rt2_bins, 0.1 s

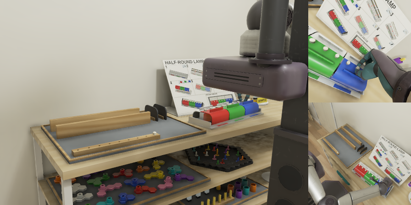R 470 -436 77, 4 1 -100, 99 11 4, 2, tips 15 35 124, 16 59 126, 7 45 65, -10 42 57, -22 41 52. Base. Camera -440 708 369, 81 -54 -22, -55 -83 1

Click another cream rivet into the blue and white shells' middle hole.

0 128 128 128 128 128 128 243 128 127 128 128 130 128 128 128 128 128 128 128 128 128 128 128 128 128
